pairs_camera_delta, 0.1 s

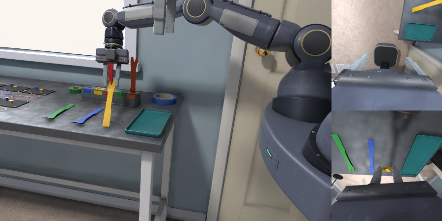R -195 -98 921, -5 100 3, 100 5 4, 29. L -2 -179 557, -6 94 33, 18 -31 93, 110. Camera 344, 7 -94 -33

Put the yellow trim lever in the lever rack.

R: position x=+2 y=-35 z=-4 rotation rx=+4.2 ry=+1.3 rz=+0.1 grip=-9 | L: position x=+0 y=+0 z=+0 rotation rx=+0.1 ry=+0.0 rz=+0.1
